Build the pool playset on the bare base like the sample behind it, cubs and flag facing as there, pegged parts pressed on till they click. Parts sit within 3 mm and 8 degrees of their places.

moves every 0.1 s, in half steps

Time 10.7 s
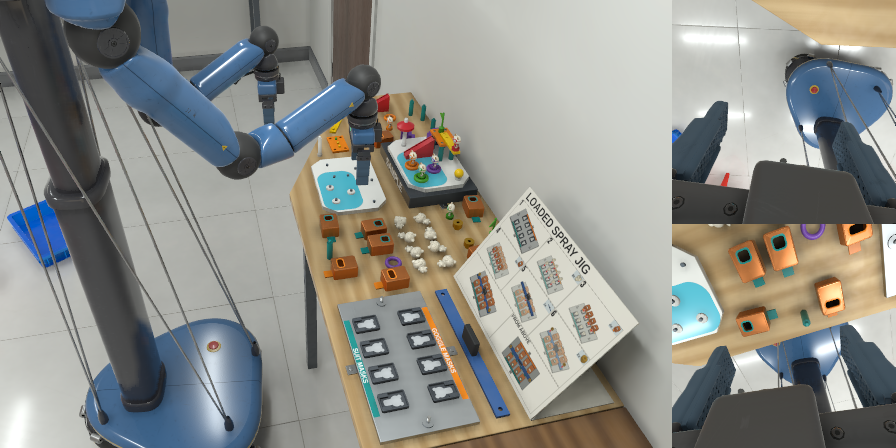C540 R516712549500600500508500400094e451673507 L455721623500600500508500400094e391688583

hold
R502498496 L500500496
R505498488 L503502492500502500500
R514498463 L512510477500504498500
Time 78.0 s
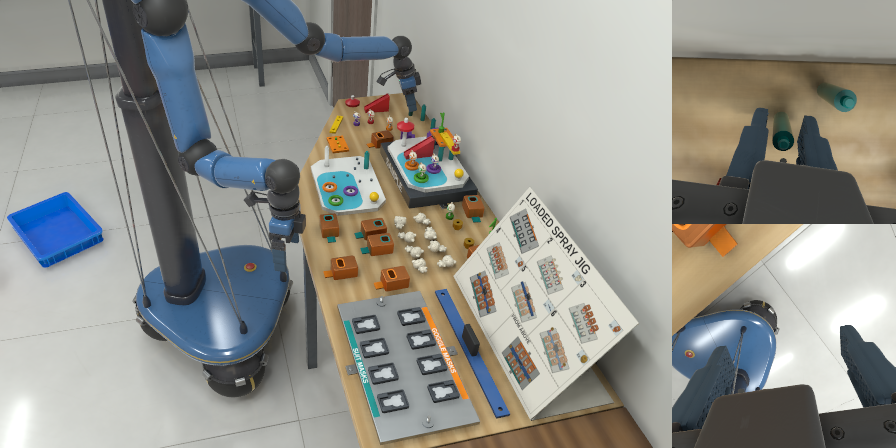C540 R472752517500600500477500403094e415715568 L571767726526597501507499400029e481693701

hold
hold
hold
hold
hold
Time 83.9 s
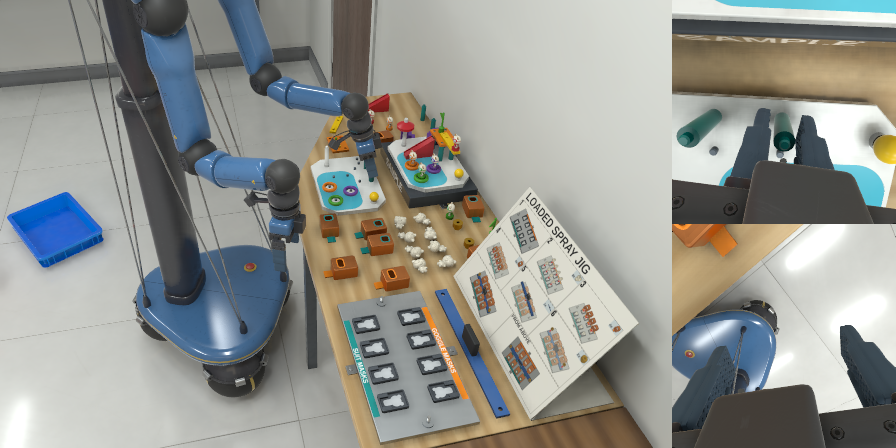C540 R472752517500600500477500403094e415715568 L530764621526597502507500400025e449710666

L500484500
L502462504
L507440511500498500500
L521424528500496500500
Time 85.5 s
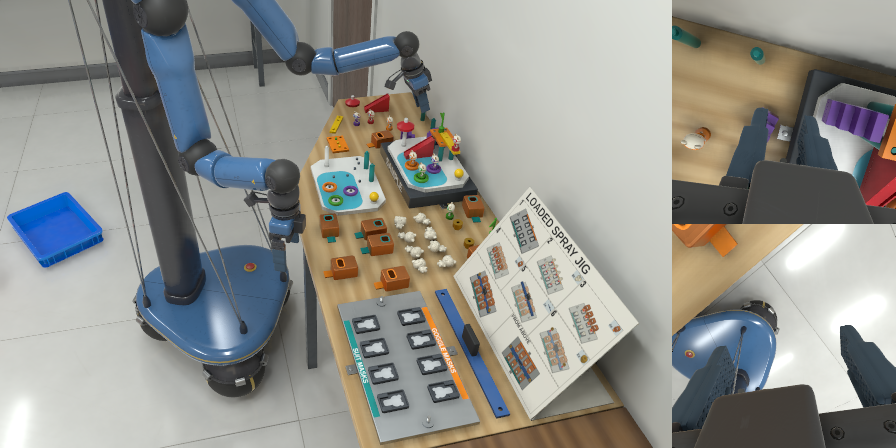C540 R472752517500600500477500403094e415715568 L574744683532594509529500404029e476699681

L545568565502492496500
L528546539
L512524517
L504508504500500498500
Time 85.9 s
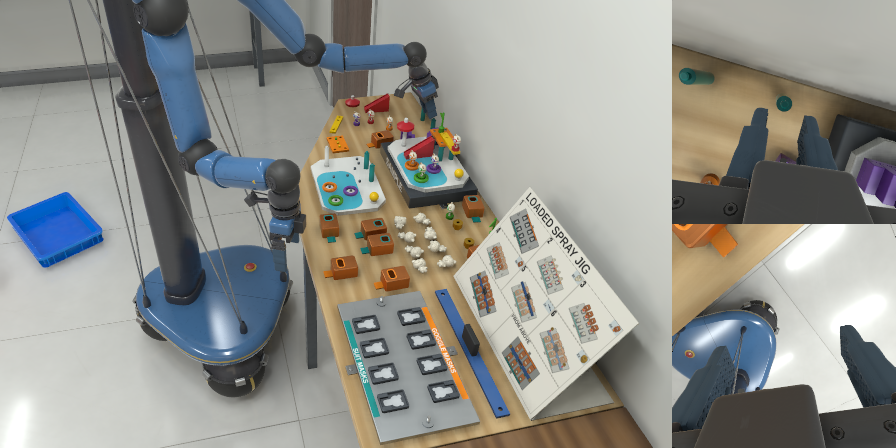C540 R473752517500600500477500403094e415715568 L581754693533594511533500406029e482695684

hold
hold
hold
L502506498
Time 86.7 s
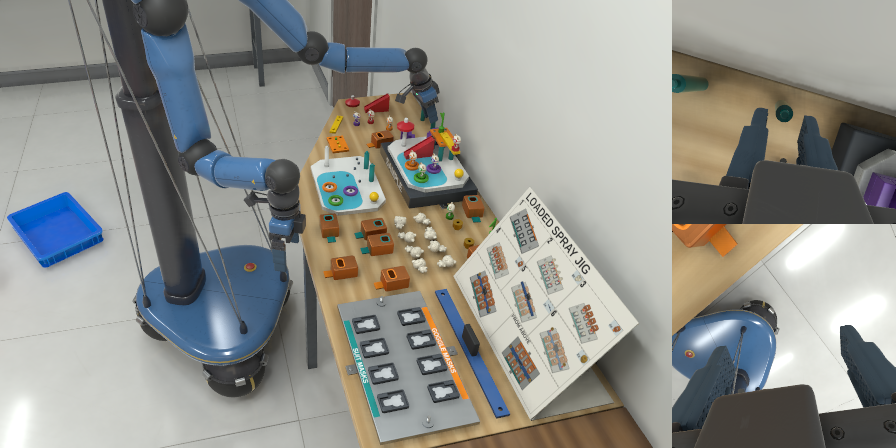C540 R472752517500600500477500403094e415715568 L583760694534593512533500406029e485693685

L515542506
L510530503
L504514500
L502502500
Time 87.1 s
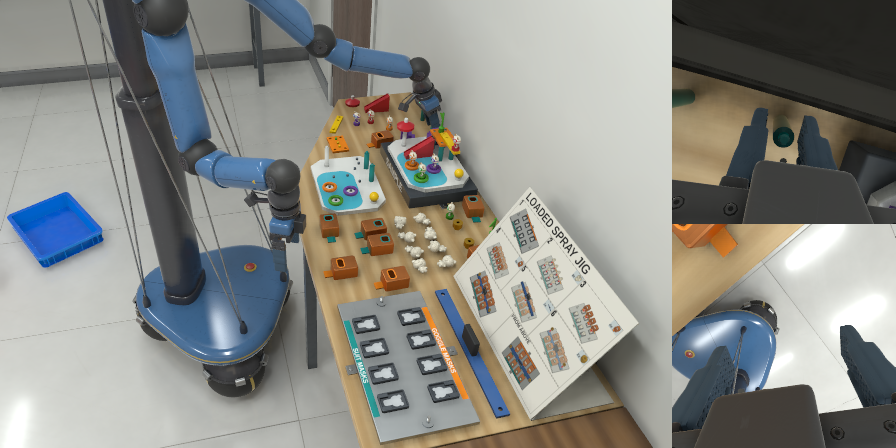C540 R473752517500600500477500403094e415715568 L586767694534593512533500406029e490688685

L500500500
hold
L500500500500500500471
hold
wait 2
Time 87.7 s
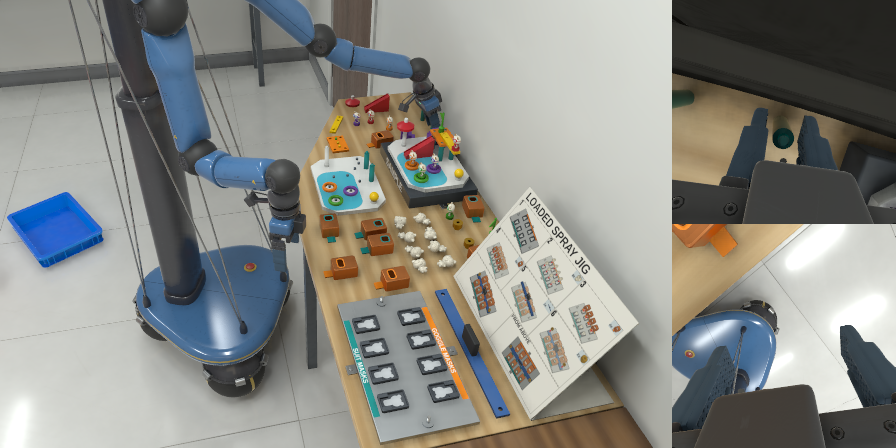C540 R472752517500600500477500403094e415715568 L586767694534593512533500406029e490688685

hold
hold
hold
hold
L494494499
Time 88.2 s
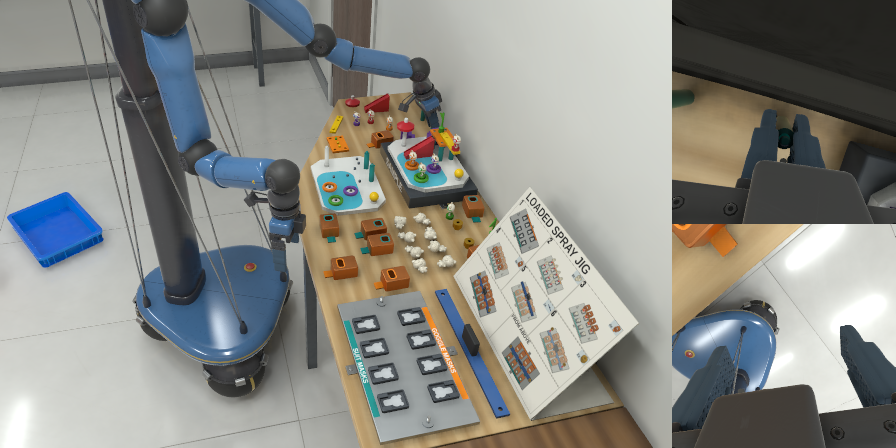C540 R472752517500600500477500403094e415715568 L586767694534593512533500406015e490688685

L484484496
L467470488
L452456483
L438446477
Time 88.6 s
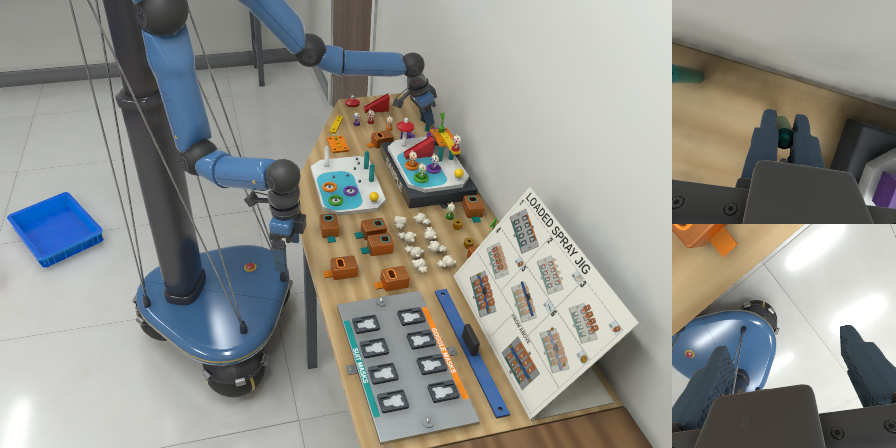C540 R473752517500600500477500403094e415715568 L579761692534593512533500406015e480697684

L425440470
L417436463
L409440452
L400448441
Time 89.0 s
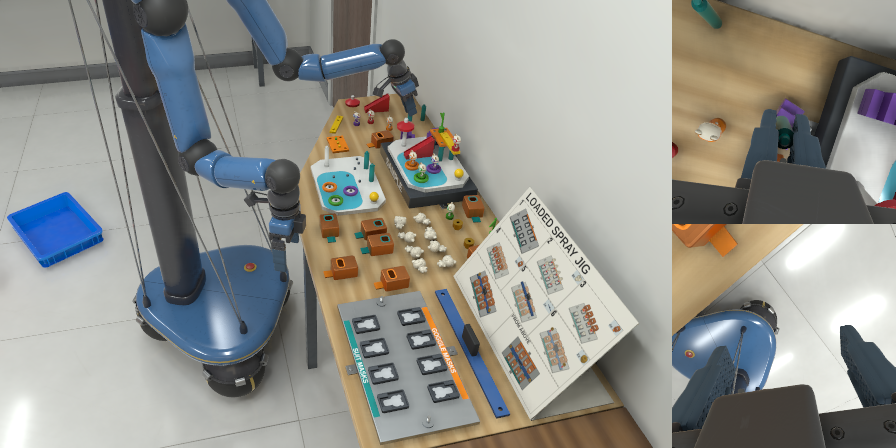C540 R472752517500600500477500403094e415715568 L562747684534593511533500406015e463707681

L399466433
L403484425
L408496418
L415500412
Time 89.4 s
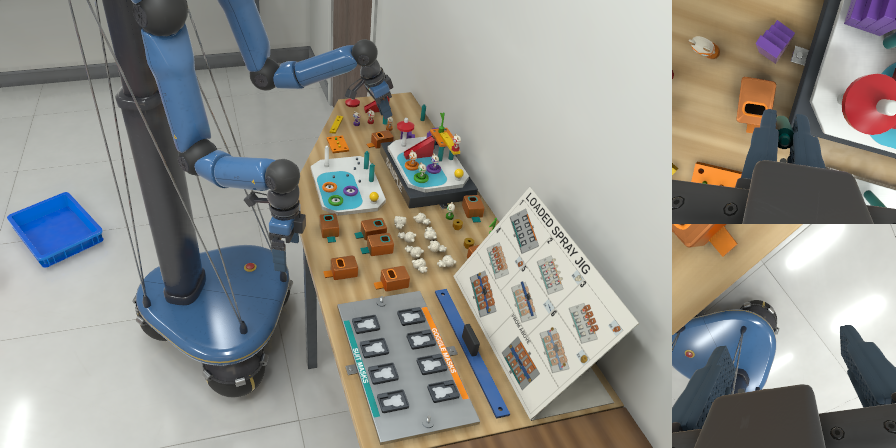C540 R472752517500600500477500403094e415715568 L540742668534593512533500406015e446713678

L419504407
L424510401
L434526402
L447546410
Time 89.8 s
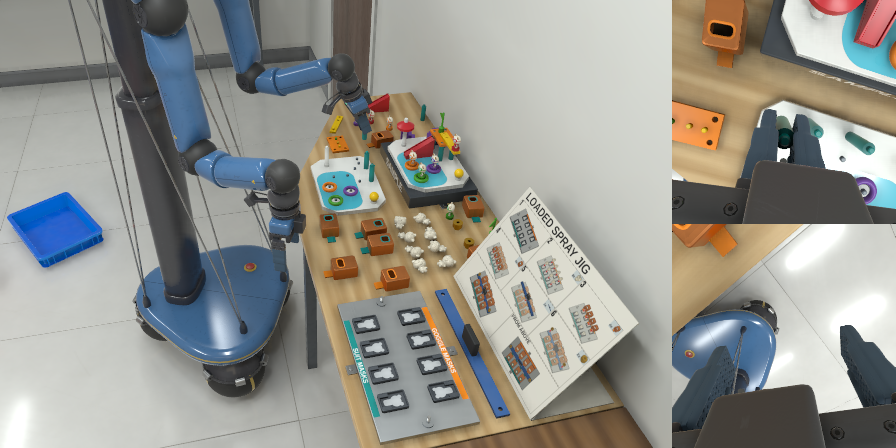C540 R472752517500600500477500403094e415715568 L524745647534593512533500406015e437714676

L463560432
L478566457
L490552481
L497530494
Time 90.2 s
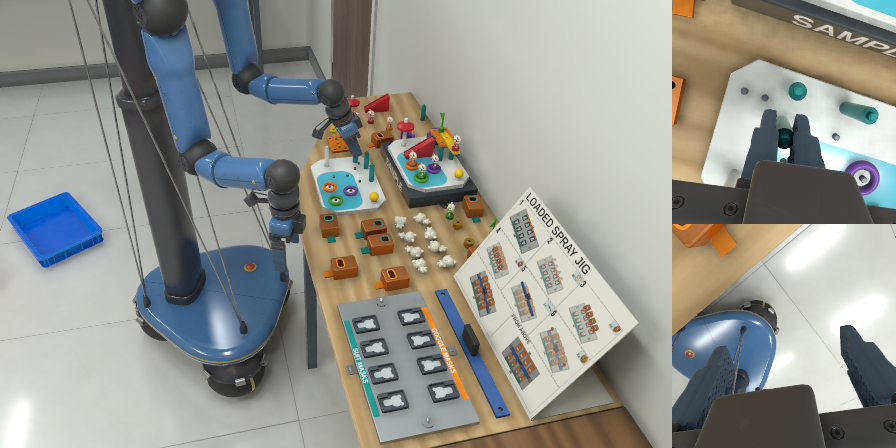C540 R472752517500600500477500403094e415715568 L518757637534593512533500406015e434715676

L500514498
L500504500
hold
hold
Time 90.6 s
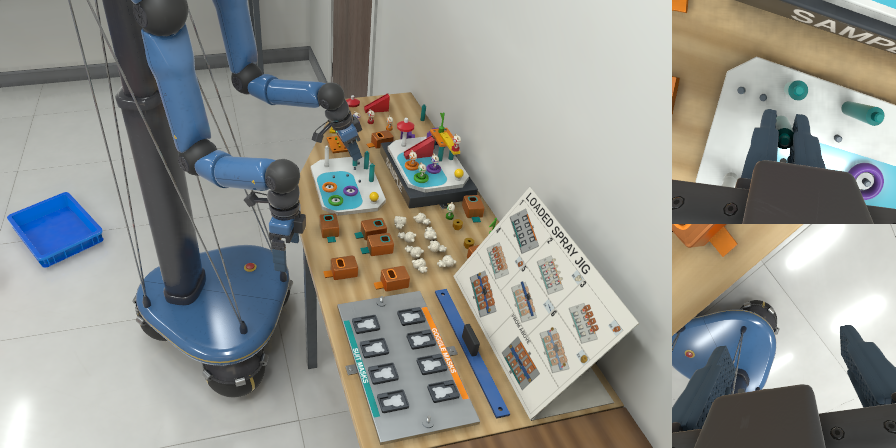C540 R472752517500600500477500403094e415715568 L518759636534593512533500406015e434715676

L500504500
L500508500
L500510500
L500512500
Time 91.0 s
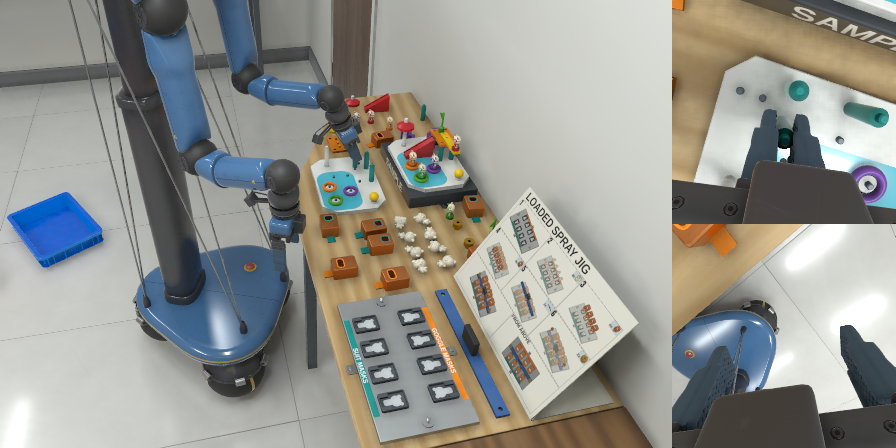C540 R472752517500600500477500403094e415715568 L518761636534593512533500406015e434715676

L500514500
L500512500
L500512500
L500514500
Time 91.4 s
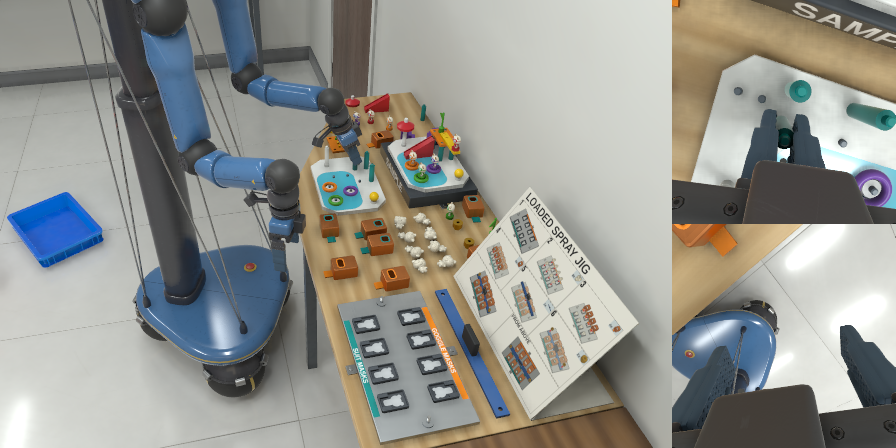C540 R472751517500600500477500403094e415714568 L518763636534593512533500406015e434715676

L500514500
hold
L500506500
L500502500
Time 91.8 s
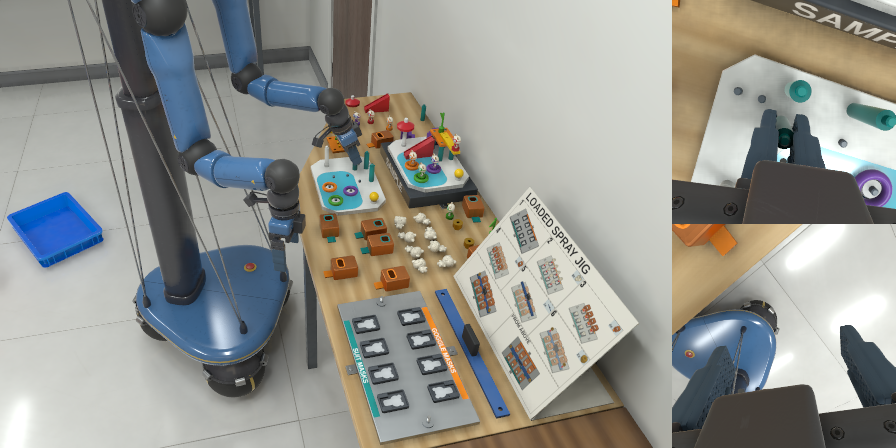C540 R472752517500600500477500403094e415715568 L518763636534593512533500406015e434715676

L500500500
hold
hold
L500500500500500500511
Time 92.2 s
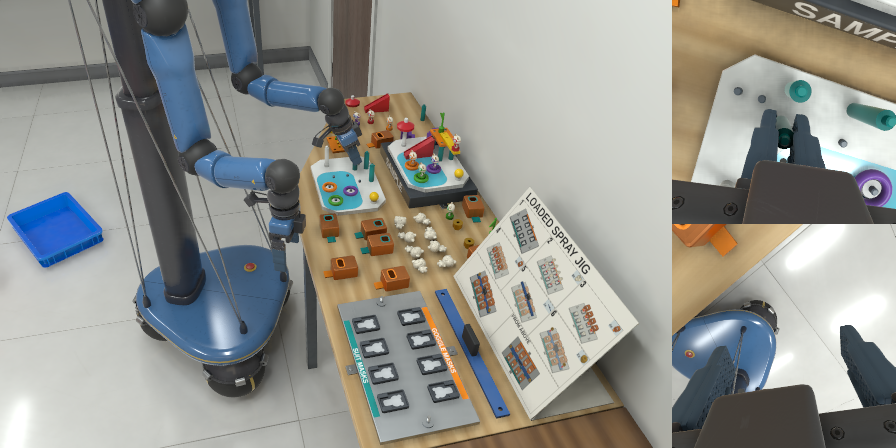C540 R472752517500600500477500403094e415715568 L518763636534593512533500406015e434715676

hold
hold
hold
hold
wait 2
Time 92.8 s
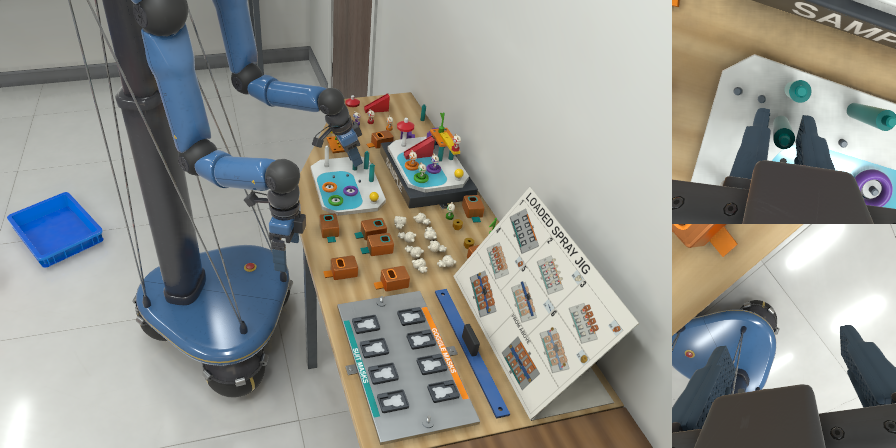C540 R472752517500600500477500403094e415715568 L518763636534593512533500406026e434715676

hold
L500492500
L500482500
L504462502
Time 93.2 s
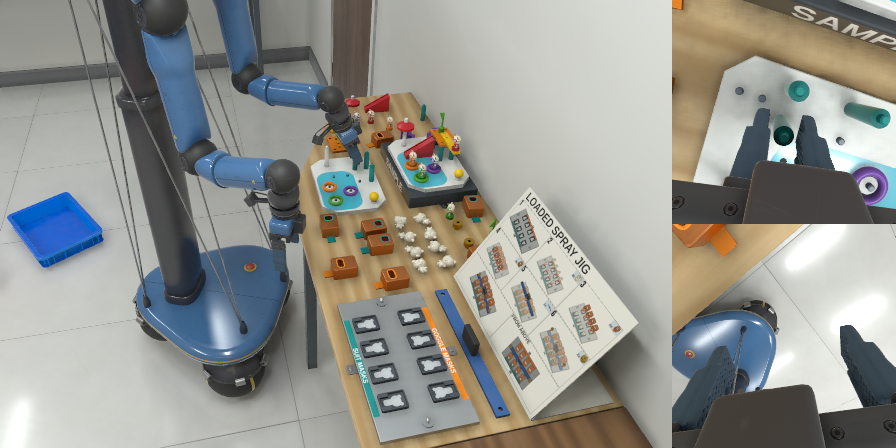C540 R472752517500600500477500403094e415715568 L518761636534593512533500406026e434715676

L511442509
L532426522
L554418538
L576418556
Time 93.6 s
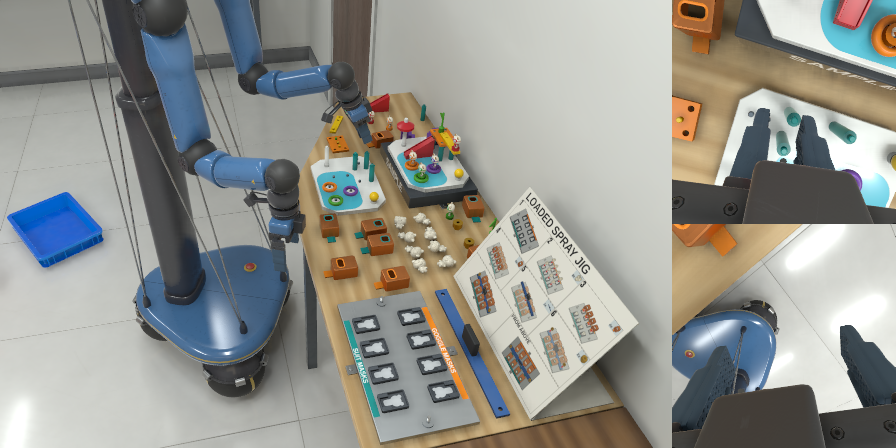C540 R472752517500600500477500403094e415715568 L527744643534593511533500406026e440714674

L591426570500500500503
L592444580
L587466586
L583484589
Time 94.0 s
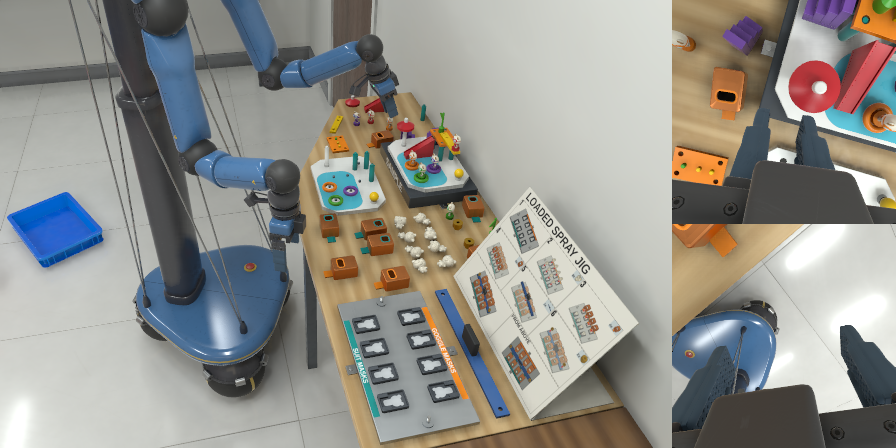C540 R472752517500600500477500403094e415715568 L547733661534594511533499405026e455710674

L579494593
L572498596
L568502600
L561514605
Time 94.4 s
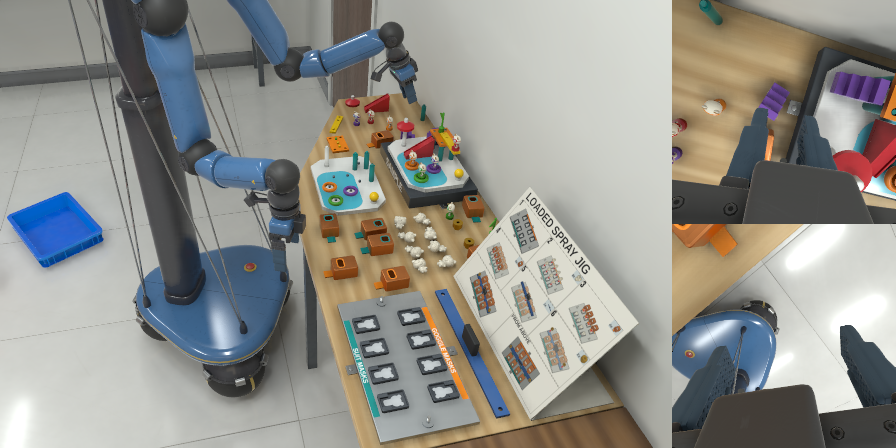C540 R472752517500600500477500403094e415715568 L563733683534594511533500405029e467705679

L555528608
L550550612
L544570611
L532576596
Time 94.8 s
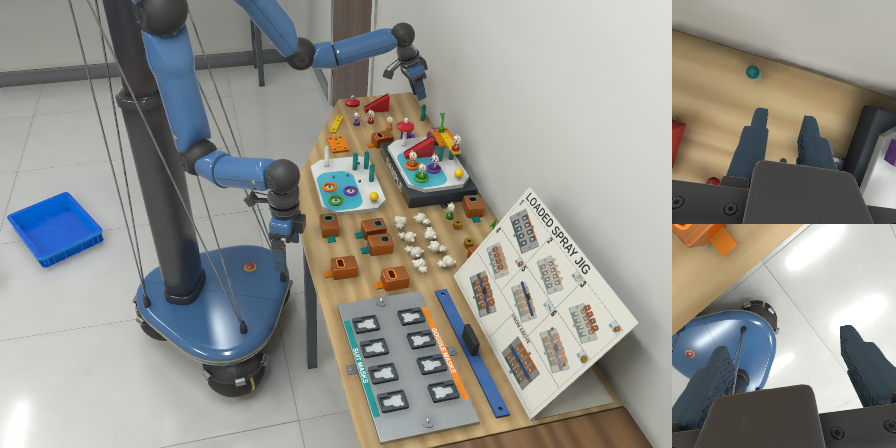C540 R472752517500600500477500403094e415715568 L574746707533594511533500406029e475700689

L522568577
L513546548
L506524521
L500510504
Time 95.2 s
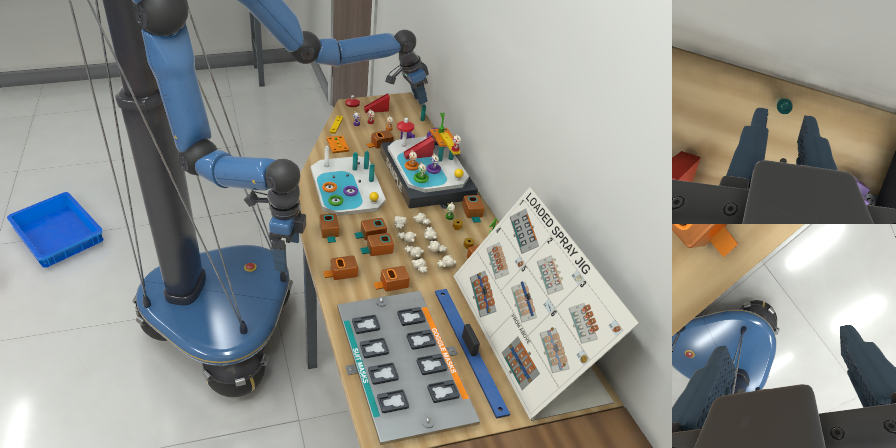C540 R472752517500600500477500403094e415715568 L576754717534593511533500406029e478697694

hold
hold
hold
L502506500
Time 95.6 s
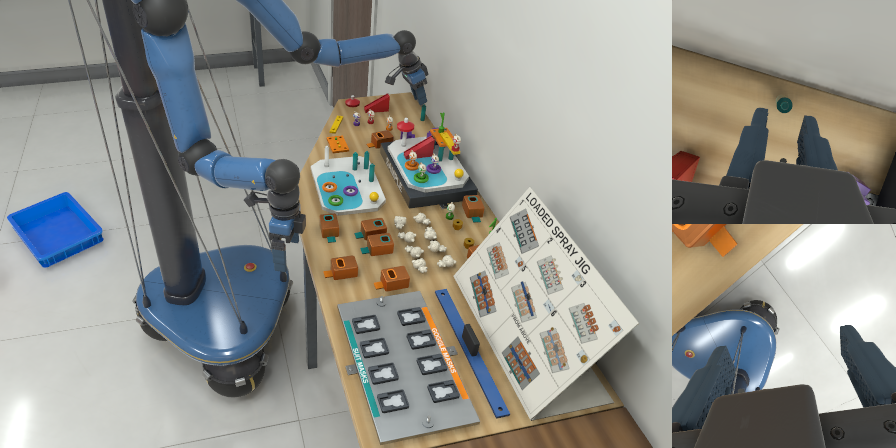C540 R472752517500600500477500403094e415715568 L576754716534593511533500406029e478698694

L504512500
L508524501
L514538503
L517544506
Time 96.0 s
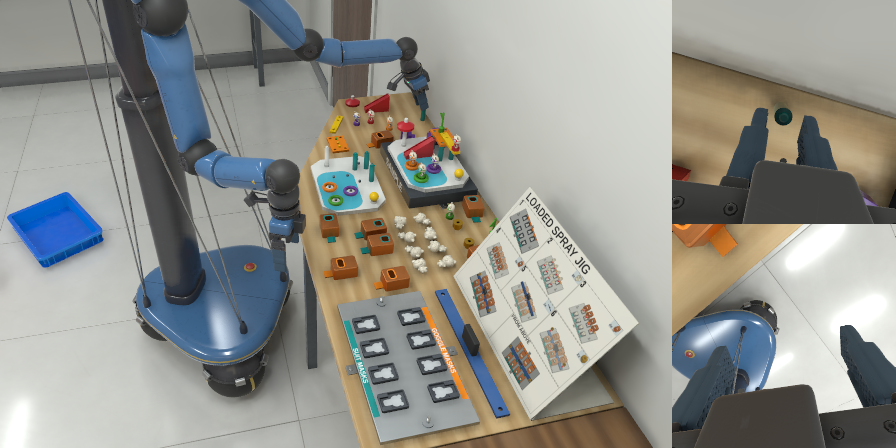C540 R472752517500600500477500403094e415715568 L578761717534593511533500406029e480696694

L515542506
L512528503
L504514502
L500504500
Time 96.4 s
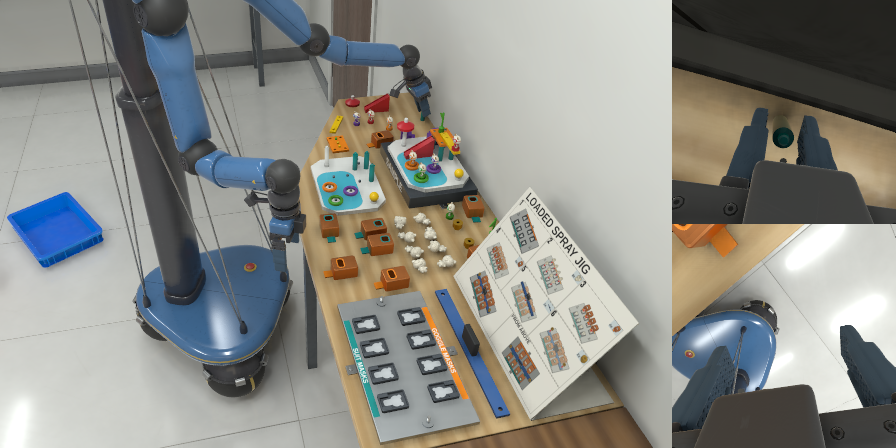C540 R473752517500600500477500403094e415715568 L580767718534593511533500406029e485692695

L500500500
hold
L500500500500500500471
hold
hold
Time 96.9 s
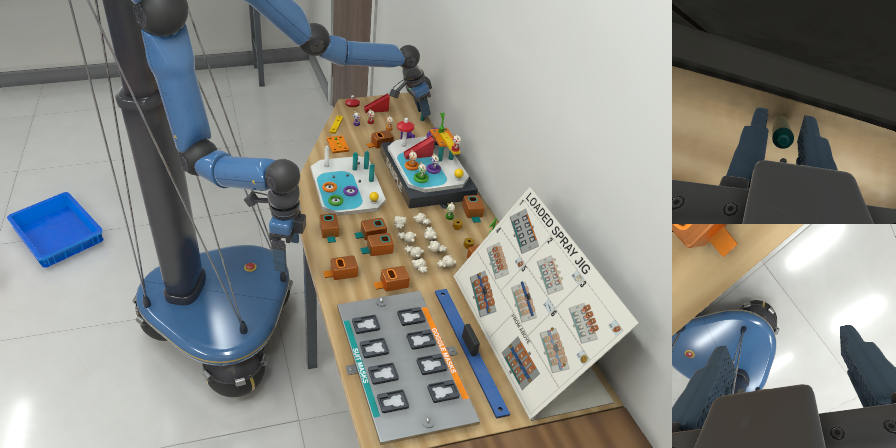C540 R472752517500600500477500403094e415715568 L581767718534593512533500406029e485691695

hold
hold
hold
hold
hold
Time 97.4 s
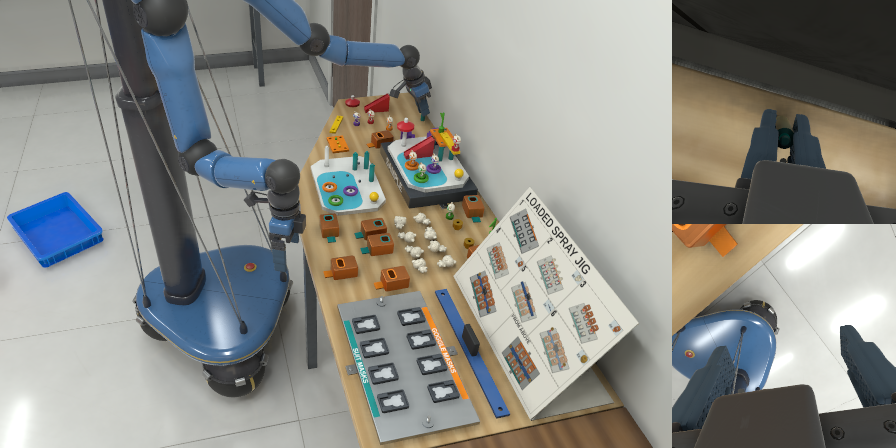C540 R472752517500600500477500403094e415715568 L581767718534593512533500406015e485692695

L496492496
L491482487
L480464466500502500500
L466442442500504500500
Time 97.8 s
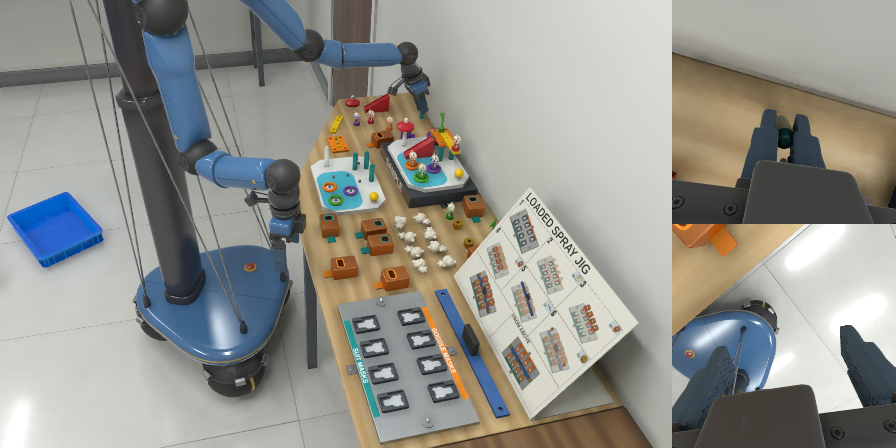C540 R473752517500600500477500403094e415715568 L578761712534593511532500405015e481696693

L450424418500506500500
L440416403500508500500
L435414394500508502500
L435414392500508502500
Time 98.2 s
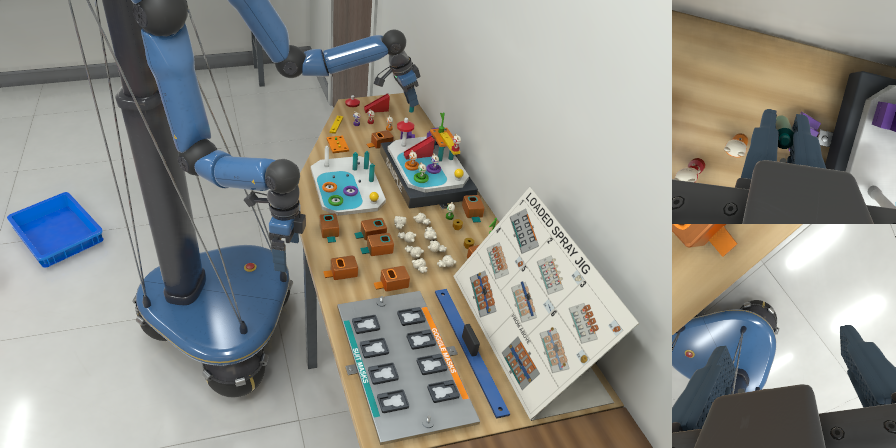C540 R472752517500600500477500403094e415715568 L566745694535593510527500404015e467705685

L435418392500508502500
L435428392500508502500
L435448392500508502500
L435468392500510502500
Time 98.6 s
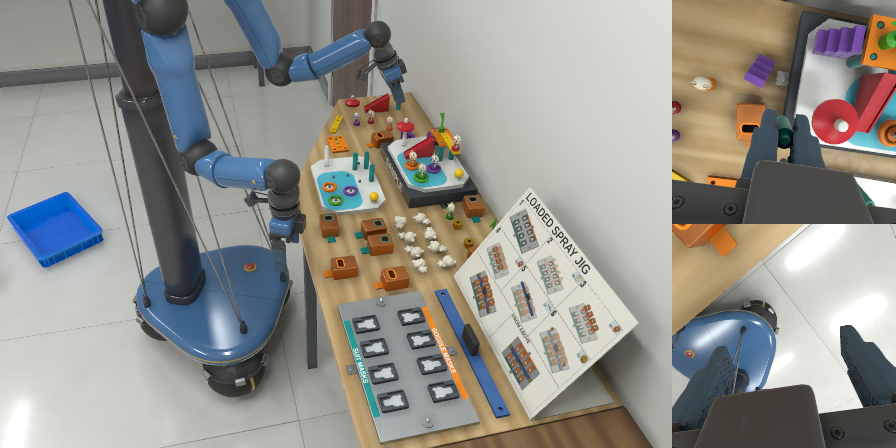C540 R472752517500600500477500403094e415715568 L550729667535593508521500402015e460708677

L435486390500510500500
L433500390498508500500
L435516392498508500500
L435534392500508502500
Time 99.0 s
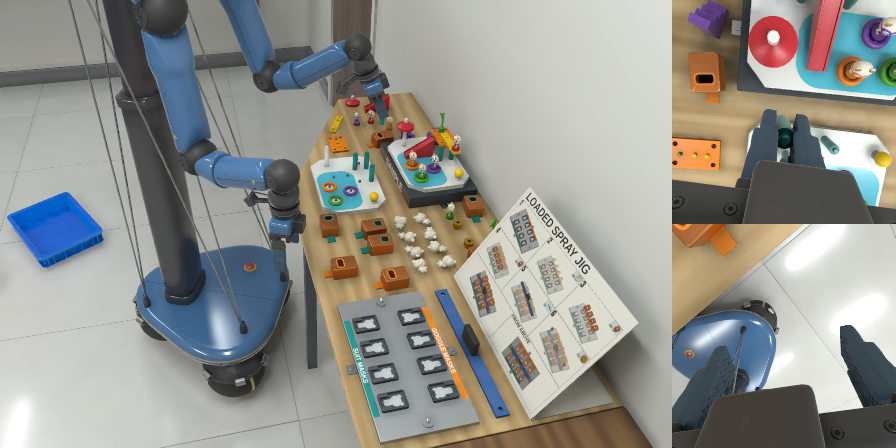C540 R472752517500600500477500403094e415715568 L536730643536593505514500401015e451711671

L437556395500508502500
L440574399498508500500
L449582416498508500500
L461584435
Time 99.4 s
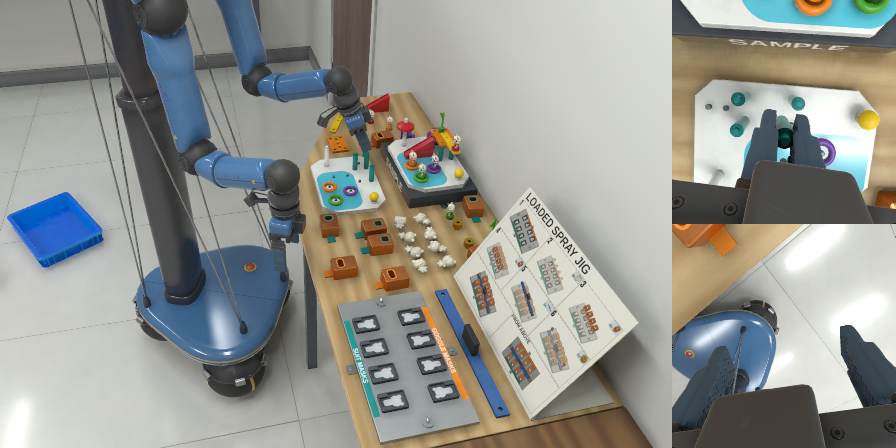C540 R472752517500600500477500403094e415715568 L525744625536593504509500400015e443713669

L476578461498504502500
L490568483
L496546496
L498522500
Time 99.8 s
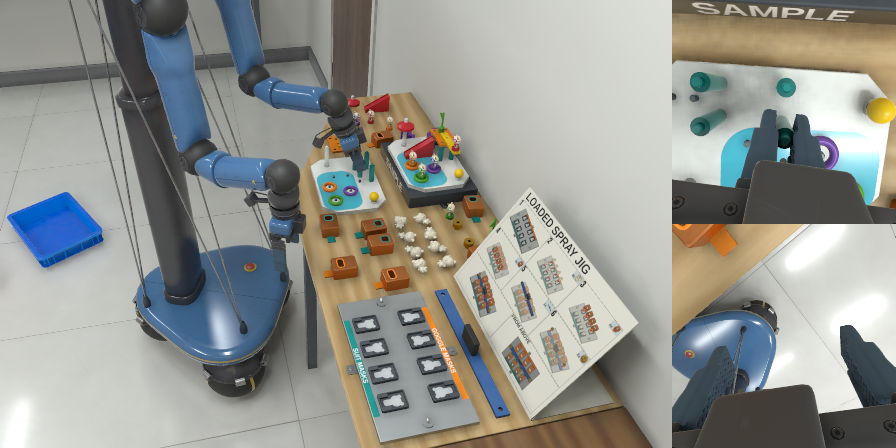C540 R472752517500600500477500403094e415715568 L521759619535594502508500400015e440713670

L500508500
hold
hold
L500504500
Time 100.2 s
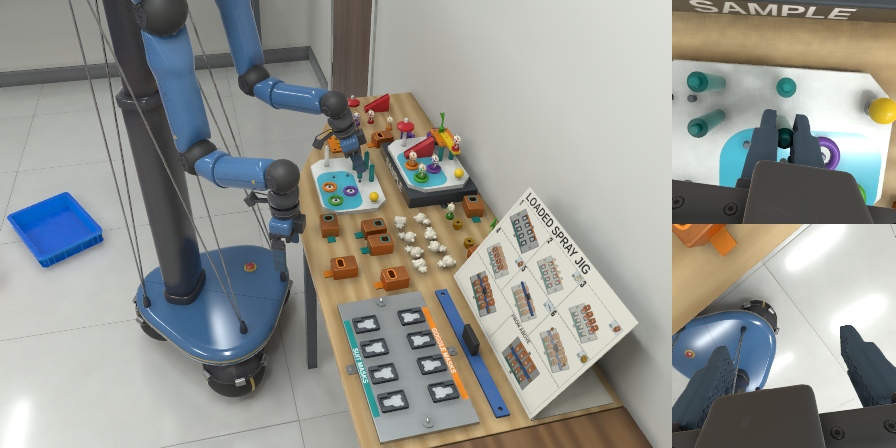C540 R472752517500600500477500403094e415715568 L521759619535594502508499400015e440713670

L502510500
L500512500
L500512500
L500512500
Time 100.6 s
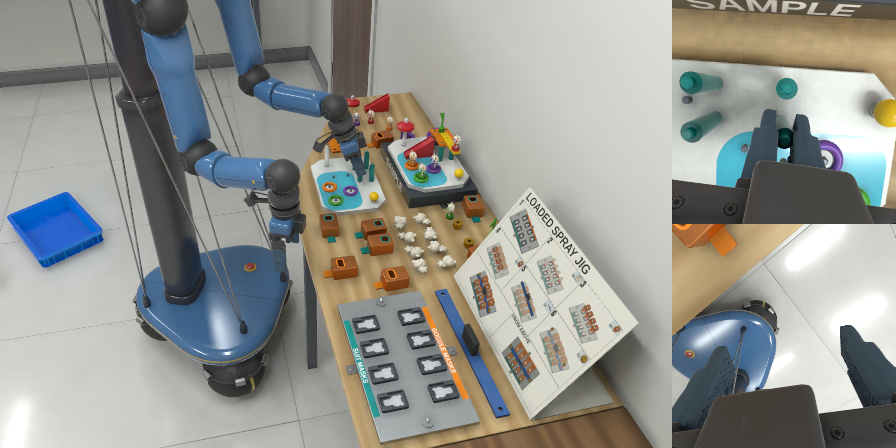C540 R472752517500600500477500403094e415715568 L522762619535594502508500400015e440713670

L500512500
L500514500
L500514500
L500514500500500500500
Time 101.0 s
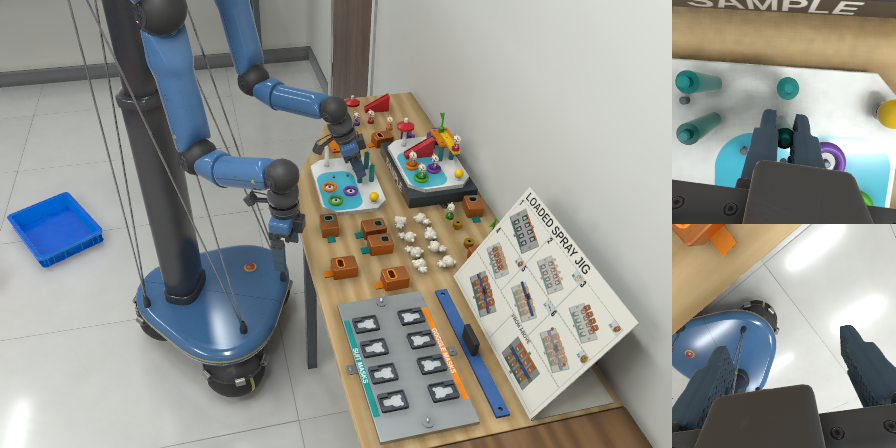C540 R472751517500600500477500403094e415714568 L522763619536593502508500400015e440713670

L500512500
L500506500
L500502500
L500500500
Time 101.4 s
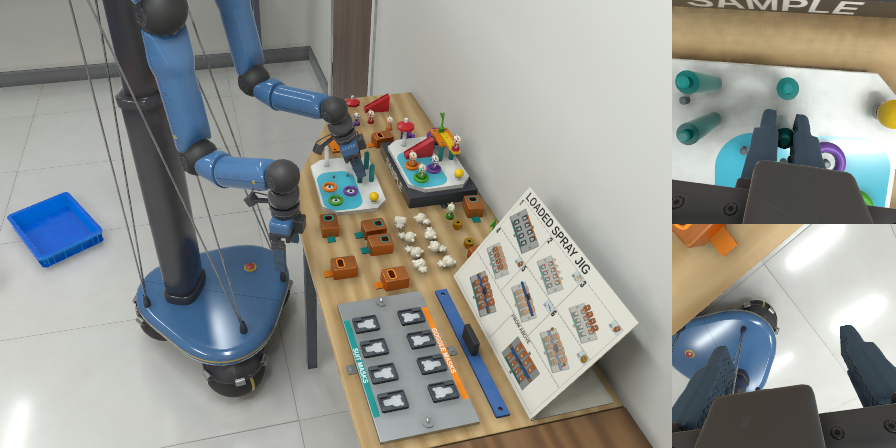C540 R472752517500600500477500403094e415715568 L522763619536593503508500400015e440713670

hold
hold
L500500500500500500510
hold
hold
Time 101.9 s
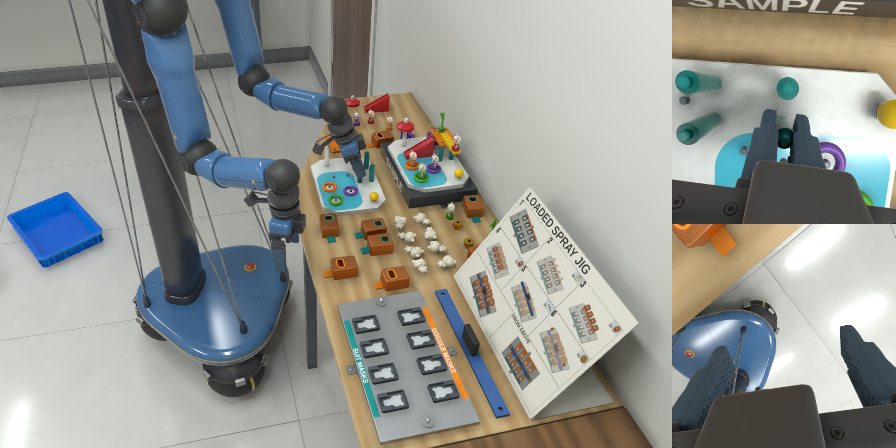C540 R472752517500600500477500403094e415715568 L522763619536593503508500400015e440713670

hold
hold
hold
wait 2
L500492500
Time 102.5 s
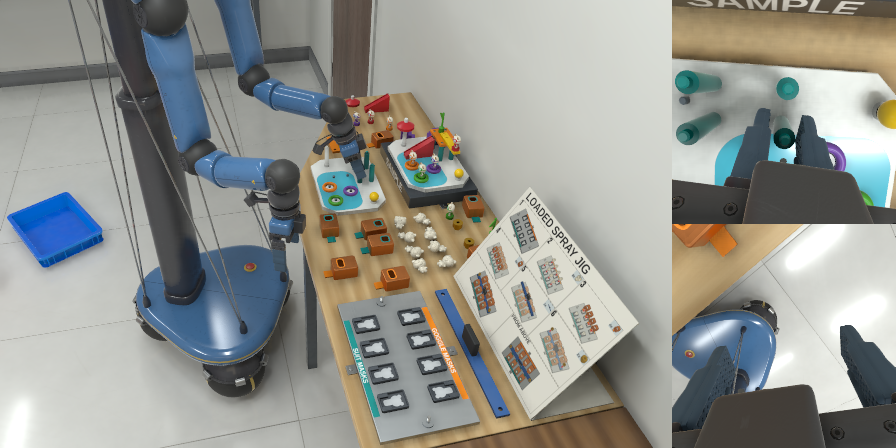C540 R472752517500600500477500403094e415715568 L522763619536593503508500400025e440713670

L500480500
L500458502
L501440506
L508440523500500502500
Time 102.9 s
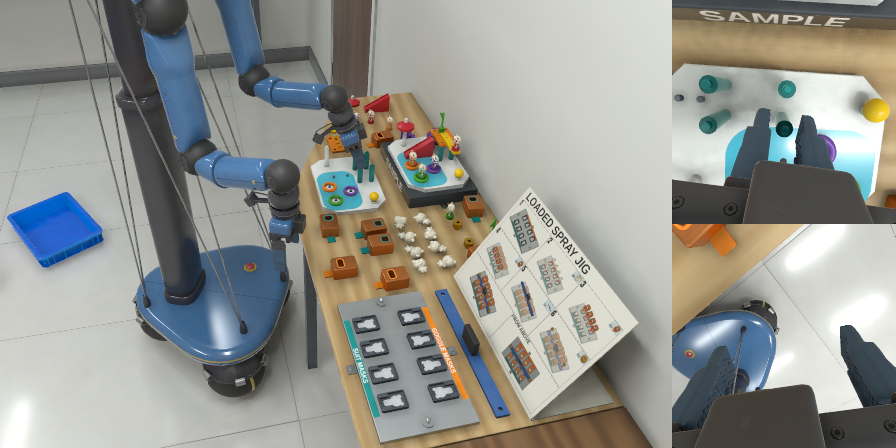C540 R472752517500600500477500403094e415715568 L522753620536593502508500400025e440713670

L513450544500500504500
L524472573499502506500
L534490600501502508519
L538498615501500510500
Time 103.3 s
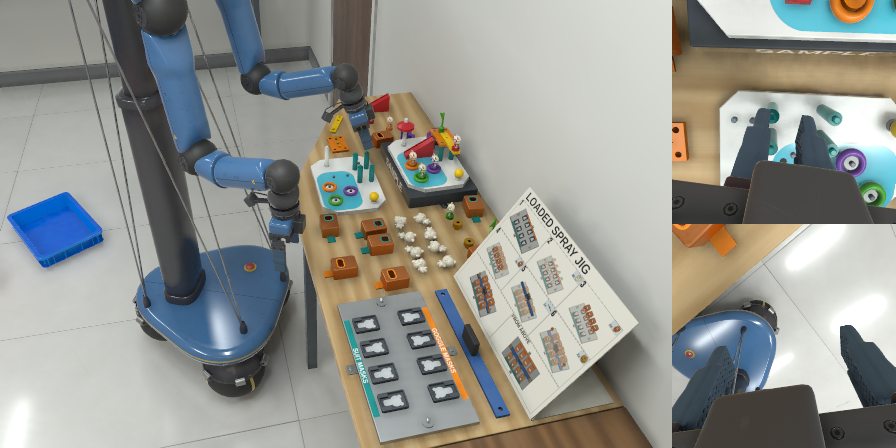C540 R472752517500600500477500403094e415715568 L528748638531595502506500400025e442713673

L539500621499500510500
L539504621499502508500
L539506621501502508500
L539514623501502510500
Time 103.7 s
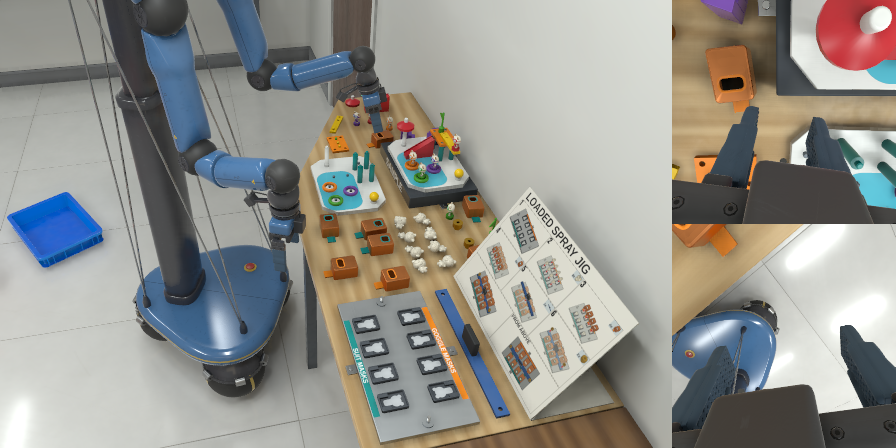C540 R472752517500600500477500403094e415715568 L536749665524597500505499400044e446713678

L539524623501502510500
L539528621501500508500
L538530617501500508500
L533530602501502508500
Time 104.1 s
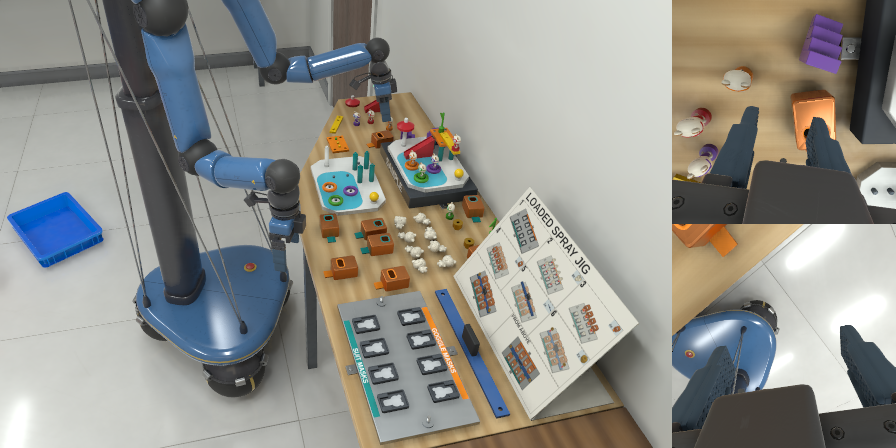C540 R472752517500600500477500403094e415715568 L544755689517598500504499400044e455710685

L526526579501502506500
L517516550502500504500
L507508525
hold
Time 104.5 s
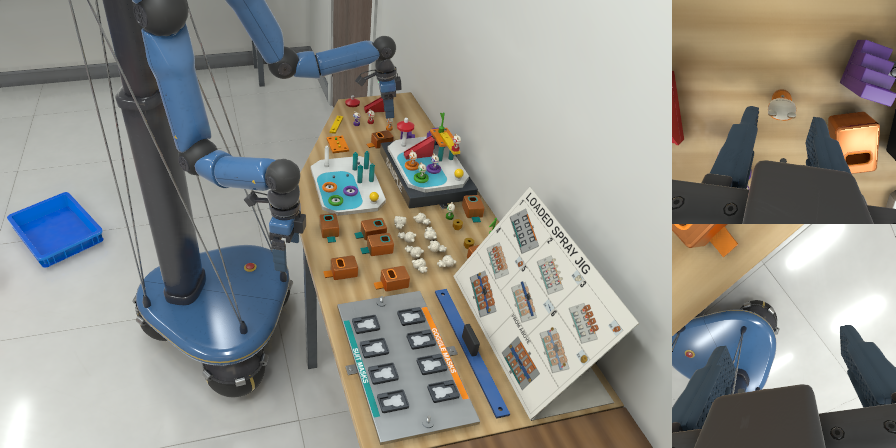C540 R472752517500600500477500403094e415715568 L548759701514599500504499400044e461708689

hold
hold
L500500500
hold
L502502500500498500500
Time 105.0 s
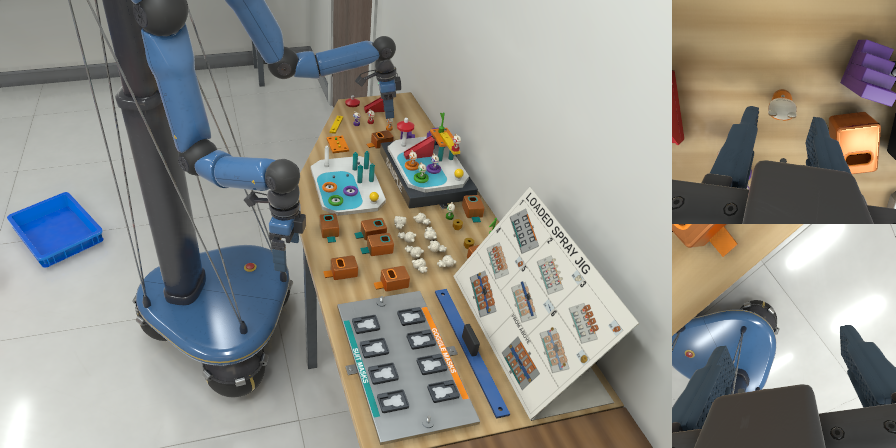C540 R472752517500600500477500403094e415715568 L548759701514599500504500400044e461708689

L502504500500496500500
L502510500500492500500
L502518502500490500500
L504524502
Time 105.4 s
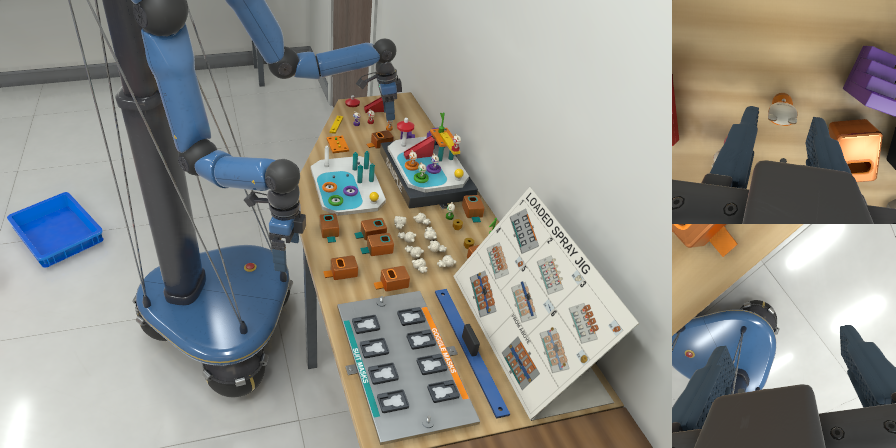C540 R472752517500600500477500403094e415715568 L548761701514599501509500400044e461708689

L504528500
L504526500
L504522500
L502512500
